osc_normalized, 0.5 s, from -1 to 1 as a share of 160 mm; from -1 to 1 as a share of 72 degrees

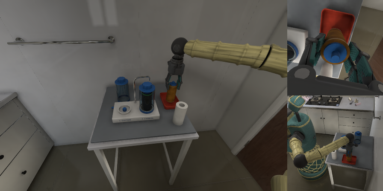R 731 -245 147, -1 1 -100, -8 -100 -1, 55. Camera 138 -8 508, 81 -7 -58, -9 -100 0

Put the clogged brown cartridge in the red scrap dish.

[0.001, 0.001, -0.097, 0.000, 0.000, 0.000, -0.18]
